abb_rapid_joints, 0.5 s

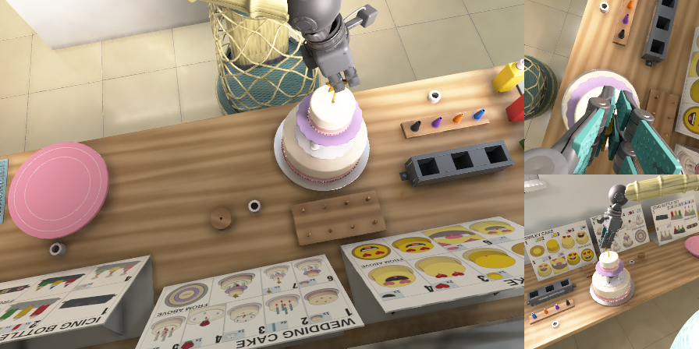R joints 132 33 65 103 -47 -63 -27, 688 14 327, 3 37 -93, 100 -9 -1, 5. Torso joints 544. Base. Camera 1046 -216 915, -33 3 -94, 25 97 -6
MoveAbsJ [131.6,32.5,64.7,103.4,-46.7,-63.2,-26.7], vmax, fine, tool0;
g_MoveTo 5.5;
Set_torso [544.4];
Set_base [0.0,0.0,0.0];

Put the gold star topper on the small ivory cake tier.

MoveAbsJ [131.3,32.6,64.2,103.9,-47.1,-62.5,-26.7], vmax, fine, tool0;
g_MoveTo 0.0;
Set_base [0.1,0.0,0.0];
